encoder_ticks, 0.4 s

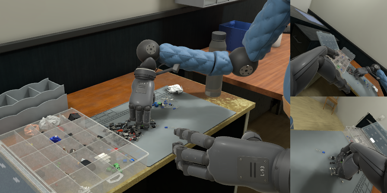R joints 12 20 12 92 49 -90 -67, 444 -351 756, -2 -7 -100, 51 86 -7, 0, tips 17 40 107, 24 51 109, 6 44 71, -13 40 63. L joints 15 27 -17 113 78 -52 34, 455 67 966, -20 -92 -33, -98 21 1, 96, tips 17 13 122, 29 -106 123, 6 -107 125, -18 -107 121. Torso joints 369. Camera 705 476 1266, -27 -86 -43, -95 30 1
2185,2279,2188,3092,2606,1028,1281,0,17,40,107,24,51,109,6,44,71,-13,40,63,2213,2357,1850,3337,2930,1459,2435,96,17,13,122,29,-106,123,6,-107,125,-18,-107,121,369

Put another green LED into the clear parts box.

2190,2287,2190,3120,2613,1002,1305,0,17,42,106,24,49,107,6,44,70,-13,41,62,2213,2357,1850,3337,2931,1459,2435,96,17,13,122,29,-106,124,6,-107,125,-18,-107,121,369
